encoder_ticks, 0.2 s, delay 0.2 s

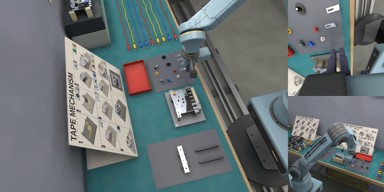R joints -100 -39 -117 117 -62 62 79, 414 -249 65, 0 1 -100, -100 -4 0, 8. Torso joints 379. Camera 622 276 791, 0 -52 -85, -97 19 -12
911,1600,715,3379,1348,2749,2946,8,379

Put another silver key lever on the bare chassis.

917,1547,663,3339,1304,2737,2909,9,379
